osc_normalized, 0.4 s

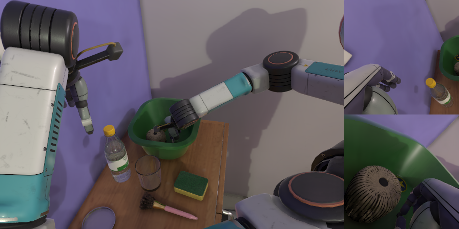R 576 110 27, 0 0 -100, 97 -26 0, 0, tips 17 38 104, 19 56 103, 6 32 73, -8 28 67, -16 31 59. L 449 394 354, 0 0 -100, -100 0 0, 93, tips 15 10 122, 21 -103 119, 4 -105 123, -13 -106 119, -28 -102 98. Camera 15 415 633, 70 -38 -61, -51 -86 -5

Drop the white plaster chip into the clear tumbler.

[-0.001, 0.002, 0.134, 0.000, 0.000, 0.000, 0.99, 0.000, 0.000, 0.000, 0.000, 0.000, 0.000, 0.000, 0.000, 0.000, 0.000, 0.000, 0.000, 0.000, 0.000, 0.000, 0.000, 0.000, 0.000, 0.000, 0.000, 0.000, -1.00, 0.000, 0.000, 0.000, 0.000, 0.000, 0.000, 0.000, 0.000, 0.000, 0.000, 0.000, 0.000, 0.000, 0.000, 0.000]
